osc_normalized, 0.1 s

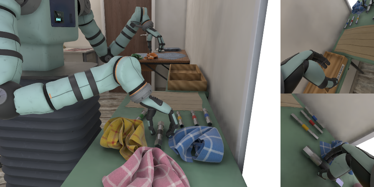R 457 -238 16, 0 0 -100, 100 -2 0, 30, tips 12 18 105, 17 61 105, 4 60 105. L 394 346 193, 0 0 -100, -90 43 0, 39, tips 13 -13 104, 18 -66 105, 4 -65 105. Base. Camera 482 -786 297, -14 95 -29, 99 14 -1

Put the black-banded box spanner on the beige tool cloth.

[0.000, 0.000, -0.010, 0.000, 0.000, 0.000, 0.25, 0.000, 0.000, 0.000, 0.000, 0.000, 0.000, 0.000, 0.000, 0.000, 0.000, 0.000, 0.000, 0.000, 0.000, 0.000, 0.03, 0.000, 0.000, 0.000, 0.000, 0.000, 0.000, 0.000, 0.000, 0.000, 0.000, 0.000, 0.000]
